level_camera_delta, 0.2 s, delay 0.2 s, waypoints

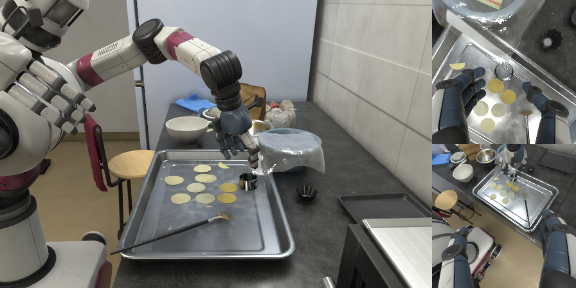R -268 162 555, 49 73 47, 66 5 -75, 126, tips 0 -75 145, 23 74 147, 0 74 147, -23 74 147. L 69 363 766, 25 96 15, 51 0 -86, 66, tips 0 43 145, 23 -41 146, 0 -41 146, -23 -41 146. Camera 460, 0 40 92, 100 0 0

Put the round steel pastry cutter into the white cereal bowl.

R500500500 L502505500500500500501t500501500i500499500m500499500r500499500
